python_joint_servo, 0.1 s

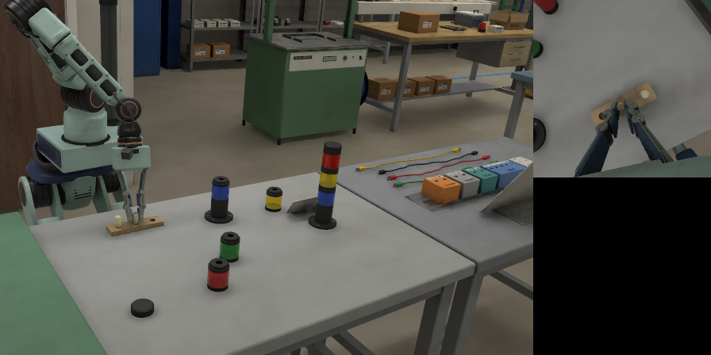R joints 64 39 71 138 -86 40 89, 435 -39 43, 32 -9 -95, -30 -95 -1, 15. Torso joints 296. Camera 1756 -725 787, -70 61 -39, 63 78 8
arm.servo_j([1.122, 0.681, 1.245, 2.405, -1.495, 0.700, 1.558])
arm.gripper.move(0.015)
torso.move(0.296)

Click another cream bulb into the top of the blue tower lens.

arm.servo_j([1.141, 0.673, 1.264, 2.404, -1.472, 0.697, 1.523])
arm.gripper.move(0.000)
